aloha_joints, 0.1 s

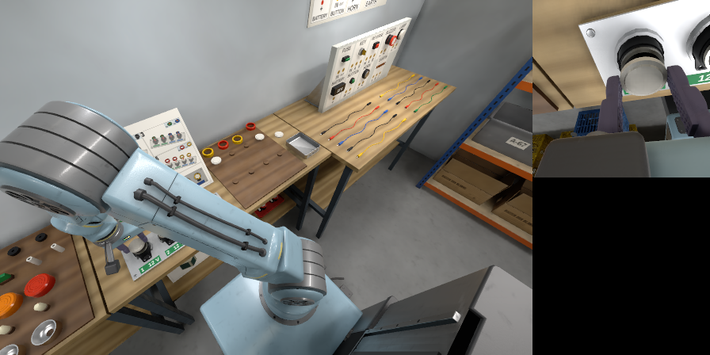R joints -47 36 -12 111 3 41 15, 435 292 865, -1 0 -100, 0 -100 0, 41. Torso joints 484. Base. Camera -1 135 1467, 49 -41 -77, -65 -76 0
[-0.814, 0.623, -0.212, 1.939, 0.050, 0.713, 0.260, 0.57, 0.484, 0.000, 0.000, 0.000]

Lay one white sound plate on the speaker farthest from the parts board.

[-0.813, 0.627, -0.211, 1.939, 0.052, 0.708, 0.261, 0.48, 0.484, 0.000, 0.000, 0.000]
